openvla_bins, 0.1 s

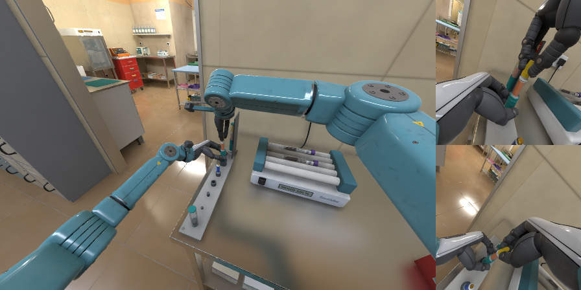R 18 -34 541, 0 80 59, 26 -57 78, 5, tips 15 35 124, 24 54 126, 6 55 125. L 25 43 598, 90 42 14, -15 59 -80, 11, tips 16 -33 123, 21 -57 125, 5 -61 125. Base. Head -10 36. Camera 449, 0 -80 -59

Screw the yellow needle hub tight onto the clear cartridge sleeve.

128 128 128 128 114 118 14 128 127 128 128 129 128 128 129 128 128 128 128 128 128 128 0 128 128 128 128 128 128 128 128 128 128 128 128 128 128
